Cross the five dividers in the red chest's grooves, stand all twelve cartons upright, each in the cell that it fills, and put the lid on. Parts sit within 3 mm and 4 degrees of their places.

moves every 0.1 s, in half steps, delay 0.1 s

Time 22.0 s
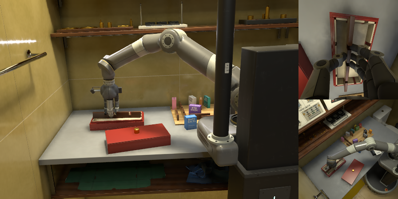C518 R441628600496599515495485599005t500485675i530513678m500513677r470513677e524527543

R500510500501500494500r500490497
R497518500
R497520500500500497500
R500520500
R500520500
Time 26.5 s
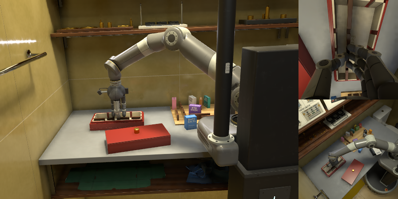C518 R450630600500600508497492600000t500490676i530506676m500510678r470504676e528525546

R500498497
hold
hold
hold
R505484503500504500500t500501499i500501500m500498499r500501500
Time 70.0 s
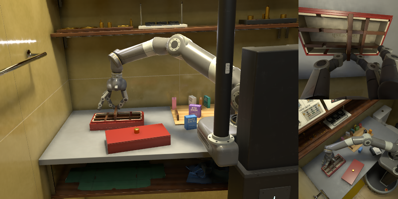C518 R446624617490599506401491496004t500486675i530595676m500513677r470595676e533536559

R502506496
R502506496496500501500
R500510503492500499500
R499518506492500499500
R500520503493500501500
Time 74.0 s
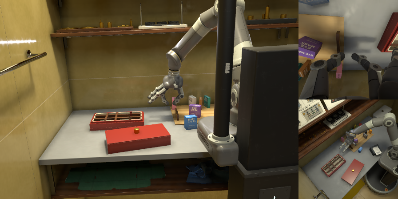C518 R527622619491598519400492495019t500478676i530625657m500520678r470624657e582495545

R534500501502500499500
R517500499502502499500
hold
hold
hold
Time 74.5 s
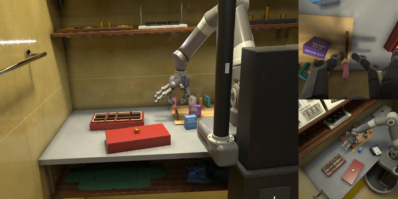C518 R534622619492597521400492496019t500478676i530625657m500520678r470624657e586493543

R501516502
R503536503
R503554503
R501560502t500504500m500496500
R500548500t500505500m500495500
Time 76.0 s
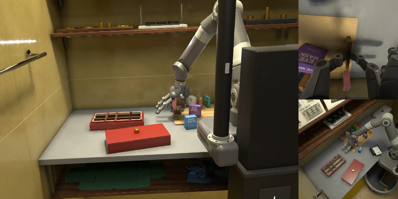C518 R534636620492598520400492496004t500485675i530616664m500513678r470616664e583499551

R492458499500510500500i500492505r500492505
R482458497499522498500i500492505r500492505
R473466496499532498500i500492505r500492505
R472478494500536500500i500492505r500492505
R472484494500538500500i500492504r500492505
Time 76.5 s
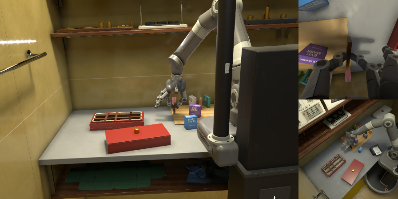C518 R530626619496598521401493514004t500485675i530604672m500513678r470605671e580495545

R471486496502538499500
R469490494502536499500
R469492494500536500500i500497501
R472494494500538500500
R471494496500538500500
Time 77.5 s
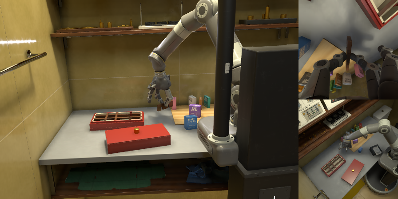C518 R514621616511598519435493576004t500485675i530595676m500513678r470598676e563498543

R471494496502538499500
R471494496500536500500
R471494496500536500500
R472494494500538500500
R472494494500538500500
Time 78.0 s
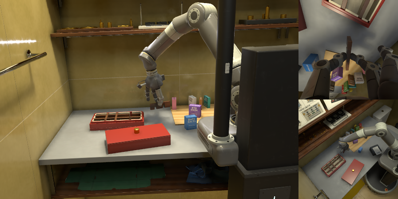C518 R506620615518597514466493594004t500485675i530595676m500513678r470598676e554503544

R471494496500536500500
R471496496500536500500
R471500496500536500500
R472502494500538500500
R473502496500538500500
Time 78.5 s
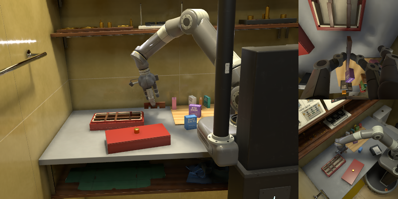C518 R498619614521597507502493600004t500485675i530595676m500513678r470598676e546508545

R471502496500536500500
R472502497500536500500
R472502497500538500500
R473502496501538502500
R473504496501536502500e485524513
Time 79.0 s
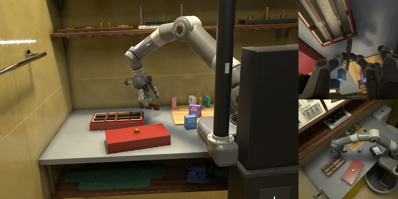C518 R490620613523597499537493593004t500485675i530595676m500513678r470598676e539515547

R472502494500536500500e485526513
R472502494500538500500
R472502494500538500500
R472502494500536500500
R473502499500536500500
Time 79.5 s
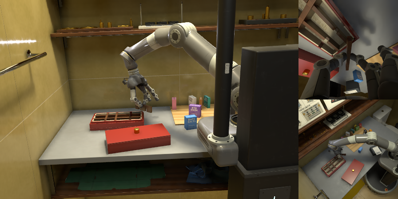C518 R483620611521597491567492573004t500485675i530595676m500513678r470598676e535522550

R475502497500536500500
R472504494500538500500
R472502494500538500500
R473502496498538501500
R473502496500536500500
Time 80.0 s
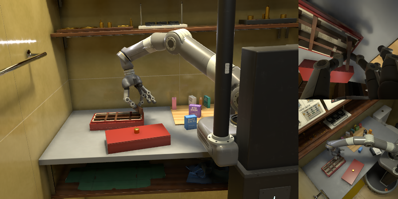C518 R475621610517597484589492545004t500485675i530595676m500513678r470598676e530529551

R473502496500536500500
R473502496501536502500
R478502495500534500500
R481502495500528500500
R485504497501518502500
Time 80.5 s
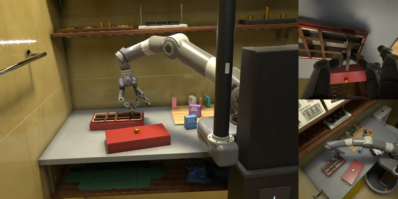C518 R468622609511597480599492513004t500485675i530595676m500513678r470598676e527534552

R492506499500512503500
hold
hold
hold
R499504496509500498500
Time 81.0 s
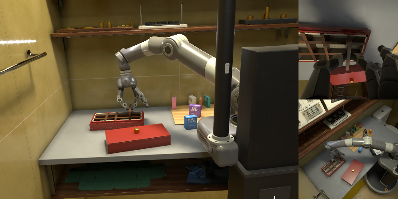C518 R466623608508597479600493505004t500485675i530595676m500513678r470598676e527535553

R499508496515500496500
R498512494510498497500
R502516499
R502514499502500499500
R500506497
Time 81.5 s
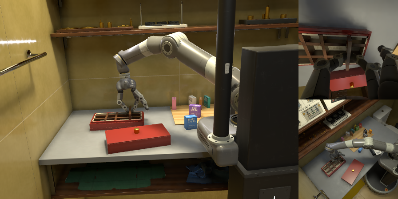C518 R466626608510598486599490505004t500485675i530595676m500513678r470598676e526532549

R500504497496500501500
R501508504490500500500
R501514504490500500500
R500516503494500499500
R500516503497500500500
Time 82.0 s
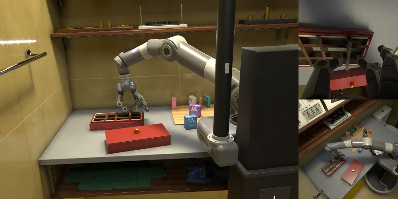C518 R466628608510598481599490506004t500485675i530595676m500513678r470598676e525536552

R500520503
R500524500
R502524499
R500516500
hold
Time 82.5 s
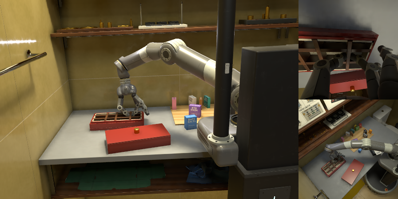C518 R466634608511597480599490506004t500485675i530595676m500513678r470598676e524540553

hold
Rt500522489m500464479
Rt500517492m500472485
R500498500t500506498m500490496
Rt500499500m500501500
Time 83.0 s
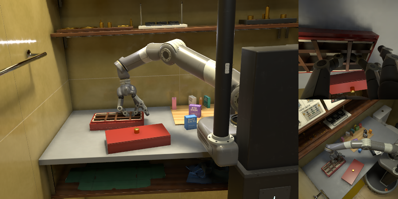C518 R466635608511597480599490506005t500485675i530595676m500513678r470598676e524540553

Rt500498500m500502500
Rt500497500m500502500
Rt500497500m500502500
hold
hold
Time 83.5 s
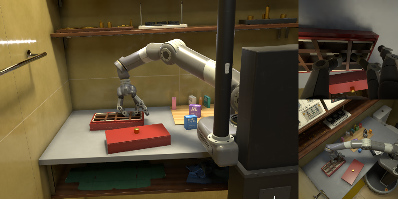C518 R466634608511597480599490506012t500482676i530595676m500517678r470598676e524540553

Rt500498500i500514493m500502500r500513492
R501496502i500520489r500520487
R500478500i500520488r500520487
R506458501t500496500i500516489m500504500r500515489
R528442500t500490500i500511491m500510500r500509493
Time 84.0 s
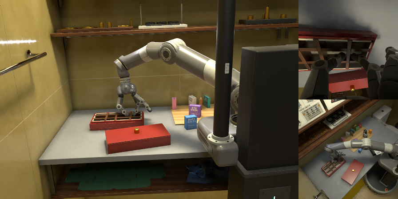C518 R466631608511597480599490506016t500480676i530615665m500519678r470617663e525540553

R558438502503502500500t500490500r500505496
R587454502506502501500i500504496r500504496
R604476501508500501500r500502498
R611492503508500501500
R613496506507502499500r500501499
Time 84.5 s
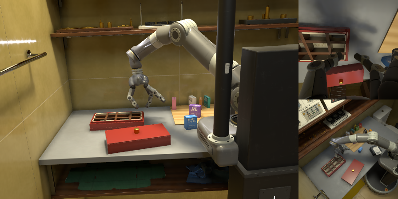C518 R486620609509598485600492505035t500470676i530624657m500528678r470624657e535519547

R612496504507502499500
R611496503507502499500e559444480
R613496503507502499500
R613496503507502499500
R611496503507500499500
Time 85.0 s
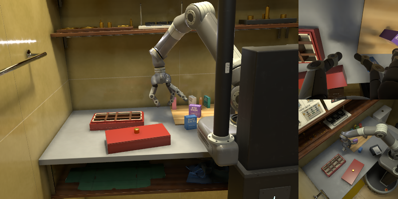C518 R517620610508599492600492502036t500469676i530624657m500528678r470625657e551502541

R611496503507500499500
R613498506507502499500
R612496504508502501500
R611496503508502501500
R611496503507502499500
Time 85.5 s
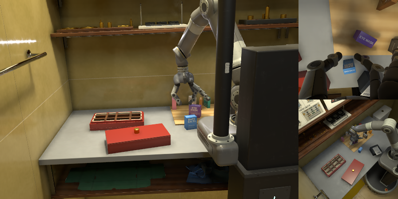C518 R548619611507600500600493501036t500469676i530624657m500528678r470625657e565493535

R612498504507502499500
R612498504507500499500
R613498503507500499500
R612500504508502501500
R612502504508502501500
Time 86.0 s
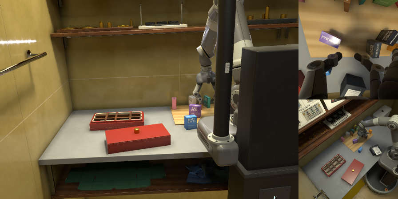C518 R579618611506600507600494499036t500469676i530624657m500528678r470625657e577488530

R611502503509502498500
R611502503509502498500
R611500503508502501500
R612502504508502501500
R610502506507502499500
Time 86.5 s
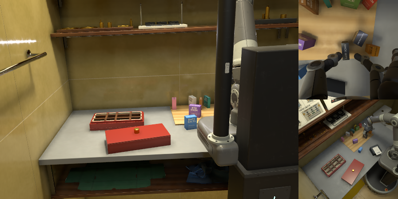C518 R610619612505599515600495497036t500469676i530624657m500528678r470625657e587486529

R599502504507500499500
R585500503507500499500
R562500501
R538500500503502500500
R517502502
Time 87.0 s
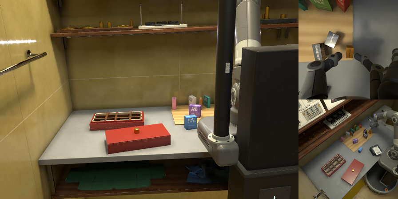C518 R632619613505598520600495497036t500469676i530624657m500528678r470625657e595487531

R506500501
hold
hold
R497510500
R496522501502500499500
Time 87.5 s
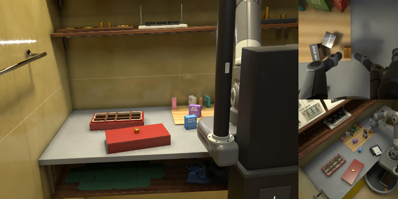C518 R634619613505598521600495496036t500469676i530624657m500528678r470625657e596487532

R498532501
R500532500t500504500m500495500
R500528500t500505500m500494500
R500518500
R499508498t500505500m500494500
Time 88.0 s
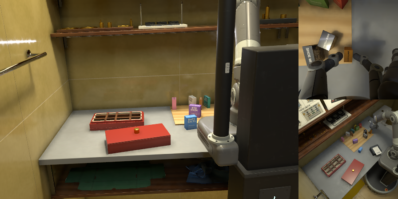C518 R633627613506598521600495496029t500472676i530624657m500524678r470625657e597490536

R500502500t500504500m500494500
Rt500501500m500499499
Rt500502499i500499501m500495498r500498502
Rt500504499i500495505m500492497r500493506
Ri500493506
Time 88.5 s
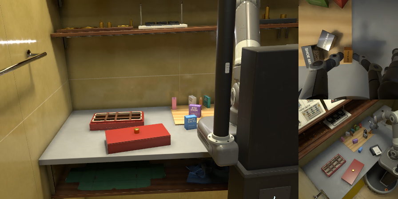C518 R633628613506598521600495496024t500475676i530624657m500522678r470624657e597490537

R500498500t500505499i500492506r500492506
R500484500i500492506r500492506
R499466498i500492506r500492506
R490442498500498500500i500492505r500492505
R483424498500496500500i500492505r500492505
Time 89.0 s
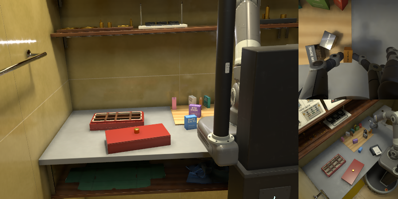C518 R633623613506598521600495496023t500475676i530612667m500521678r470612667e596489534

R475410497500494500500i500492505r500492505
R463406496497492500500i500492504r500492504
R438432494497484500500
R413466491500478500500
R397492488500476500500
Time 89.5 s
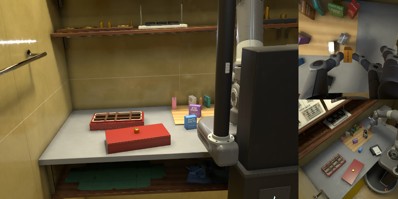C518 R621602612504598522600495506023t500475676i530600673m500521678r470600673e593483518

R393500489498474501500
R392504490498472501500
R392504488498474501500
R393504486500474500500
R393504489501474502500
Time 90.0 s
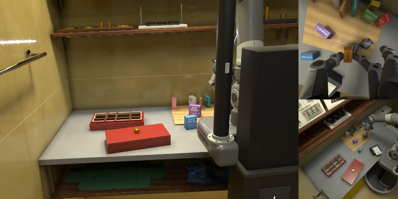C518 R592602609499598522595494530023t500475676i530600673m500521678r470600673e591481511

R393506489500474503500
R393504489498474501500
R393504489498474501500
R392508488498474501500
R395508488501474502500
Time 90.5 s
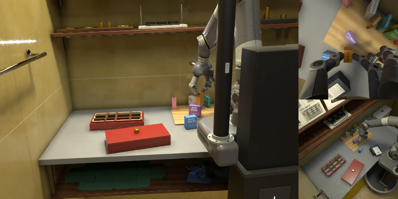C518 R562603606494598520585495553023t500475676i530600673m500521678r470600673e587481511

R396508489501474502500
R395508488500474503500
R393508489500474503500
R393508489500474500500
R393508489500474500500
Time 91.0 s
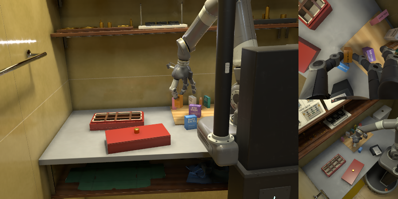C518 R532606603488598518569495572023t500475676i530600673m500521678r470600673e580483517

R393508489501472502500
R393508489500472503500
R396508489500474503500
R393510489501474502500
R393508489501474502500
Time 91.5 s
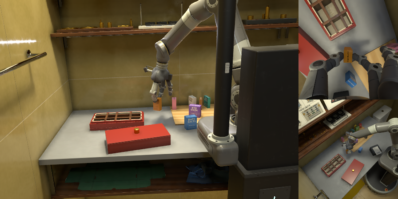C518 R503608601484598514549495587023t500475676i530600673m500521678r470600673e569488526

R395508488500474503500
R395508488500474503500
R394508491501474502500
R393508489500474500500
R393508489500474500500
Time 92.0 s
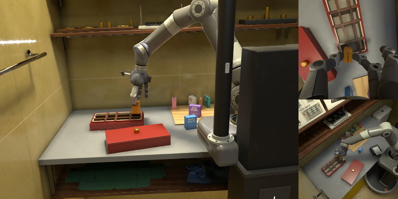C518 R473610598481598510525495597023t500475676i530600673m500521678r470600673e556496534

R394508491501476502500
R396508489500476503500
R407508491500478503500
R422508494501480502500
R448508493501486502500
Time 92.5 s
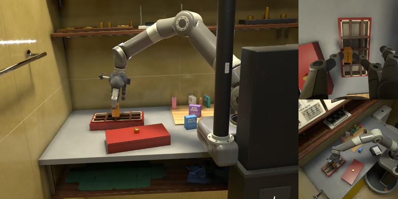C518 R448613596480598505505496600023t500475676i530600673m500521678r470600673e540510542

R472508497
R489504499500498503500
hold
hold
R501500502
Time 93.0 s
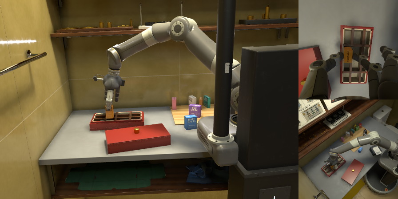C518 R439614595479598504498495600023t500475676i530600673m500521678r470600673e535516543

hold
hold
hold
R501500502
hold
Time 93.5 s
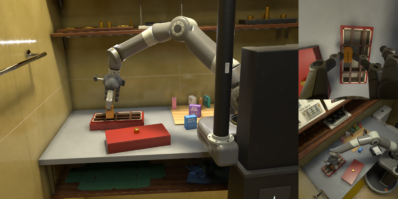C518 R440614595478598504498495600023t500475676i530600673m500521678r470600673e535516543

hold
hold
R502508499
R500518497500498497500
R499526498
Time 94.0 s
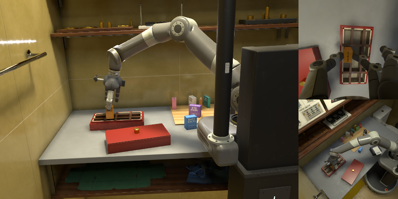C518 R440616595479598504498495600023t500475676i530600673m500521678r470600673e535516544

R500530500
R503532500
R501530502
R500524500
R500516500
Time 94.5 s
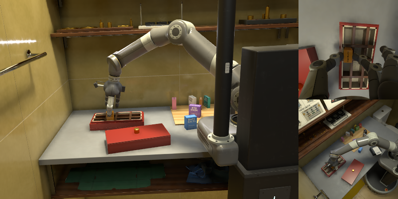C518 R440624595480598504497495600023t500475676i530600673m500521678r470600673e533519545

R502506499
R502502499
hold
hold
hold
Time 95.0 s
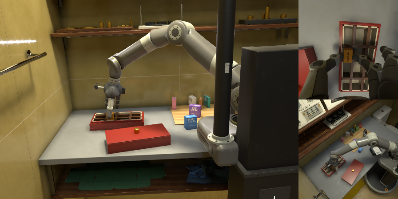C518 R440625595480598504497495600023t500475676i530600673m500521678r470600673e532520545

hold
R500498500
hold
R500498497
hold
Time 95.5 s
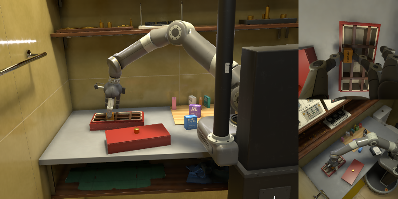C518 R440625595480598504497495600023t500475676i530600673m500521678r470600673e532520545

R500500500
Rm500495499
Rt500501500m500498500
Rt500499500m500501500
R502500499t500497500m500502500
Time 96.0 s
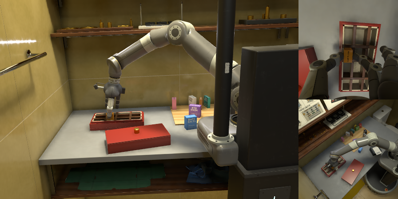C518 R440625595480598504497495600024t500475676i530600673m500522679r470600673e532520545

Rt500496500m500503500
R500500500t500496500m500503500
Rt500498500i500506497m500504500r500506497
Ri500515491r500515491
R500496500i500518489r500518489
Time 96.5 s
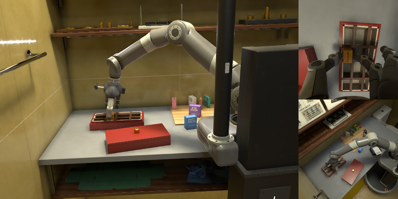C518 R440625594480598504497495600032t500471676i530603672m500526679r470603672e532520545

R500480500i500516489r500516489
R507460502500502500500t500497500i500510492m500503500r500511492
R530448512498508501500t500489500i500507495m500511500r500507495
R559448522500516503500t500481500m500519500r500504497
R585466531500524503500i500503498m500516499
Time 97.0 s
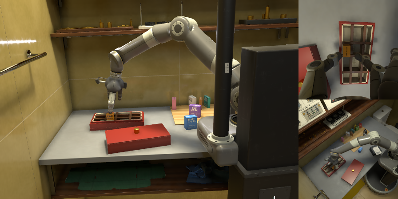C518 R444617596479598505501495600044t500466676i530623658m500533679r470624658e535516544

R599486536500530503500r500501499e563452495
R604500539500532503500
R605504541500530503500
R604504539500530503500m500501500
R604504539500530503500
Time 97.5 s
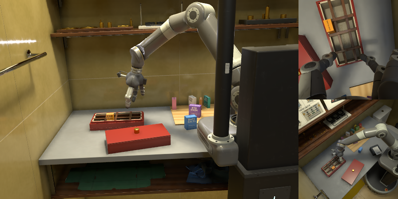C518 R471614606478597511529496596071t500452676i530625657m500546678r470625657e552503541

R604504539500530503500
R604504539501532502500
R603504540503532503500
R603502540503530503500
R604504539501530502500
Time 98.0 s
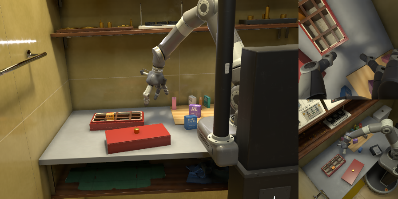C518 R500615617478596519556496583071t500452676i530625657m500546678r470625657e564495538

R604504539501530502500
R601504539503530503500
R604504539503532503500
R604504539503530500500
R603502540503530500500
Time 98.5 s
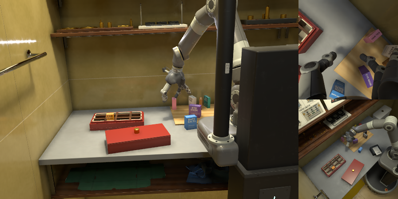C518 R529616628482595526578497563071t500452676i530625657m500546678r470625657e572492537

R603504540504532502500
R604504539504532502500
R603504537503530500500
R601504539503530500500
R603504540504530502500
